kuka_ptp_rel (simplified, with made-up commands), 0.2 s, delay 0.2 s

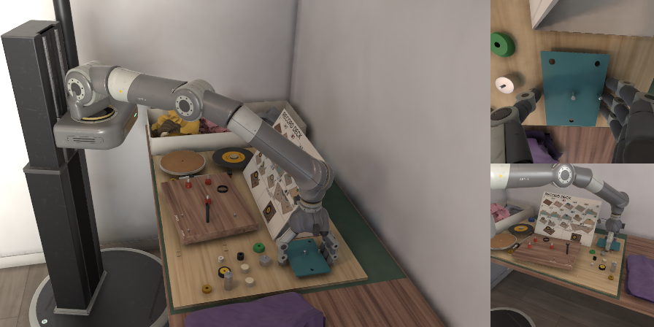R joints 24 80 -1 35 -19 75 -63, 757 -312 40, 2 0 -100, 96 28 2, 116, tips 0 -71 176, 30 69 178, 0 68 178, -30 68 178. Torso joints 798. Base. Camera 602 -1379 959, -3 87 -50, 100 5 3

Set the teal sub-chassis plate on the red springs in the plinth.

GRIP(88.2)
SET_thumb({thumb_x 0.0, thumb_y -1.5, thumb_z -0.1})
SET_index({index_x 0.0, index_y 2.4, index_z -1.0})
SET_ring({ring_x 0.0, ring_y 0.9, ring_z -0.1})
